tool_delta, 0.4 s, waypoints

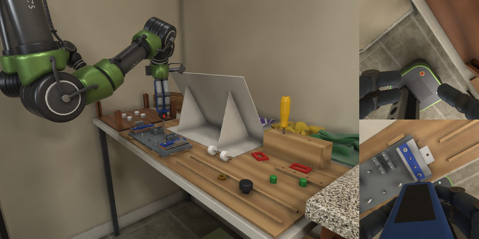R -67 176 808, 1 100 0, 20 0 -98, 35, tips 0 -27 144, 12 25 145, -12 26 145. L -451 207 1145, 0 100 0, 99 0 -11, 40, tips 0 29 129, 12 -28 131, -12 -28 131. Base. Camera 366, -1 28 96, 100 5 0

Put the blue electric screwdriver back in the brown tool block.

R508508465500500507485t500538482i500466485m500466485 L500500500500500500499t500500500i500500500m500500500 B500500500
